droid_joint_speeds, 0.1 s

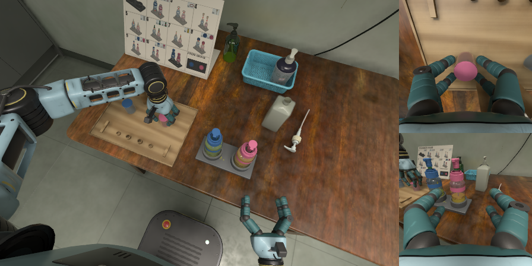R joints -61 52 -12 135 66 34 44, 325 -192 131, 94 33 -7, 33 -94 0, 82, tips 19 -49 131, 19 49 131, -19 49 131, -19 -49 131. L joints 68 43 -84 87 74 -80 -46, 505 211 52, -1 0 -100, 1 100 0, 35, tips 19 26 131, 19 -25 131, -19 -25 131, -19 25 131. Torso joints 677. Base. Camera 211 -41 711, 39 14 -91, 36 -93 1

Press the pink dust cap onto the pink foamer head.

[0.00, 0.00, 0.00, 0.00, 0.00, 0.00, 0.00, 0.26, 0.000, 0.000, 0.000, 0.000, 0.000, 0.000, 0.000, 0.000, 0.000, 0.000, 0.000, 0.000, 0.00, 0.00, 0.00, 0.00, 0.00, 0.00, 0.00, 0.66, 0.000, 0.000, 0.000, 0.000, 0.000, 0.000, 0.000, 0.000, 0.000, 0.000, 0.000, 0.000, 0.000, 0.000, 0.000, 0.00]
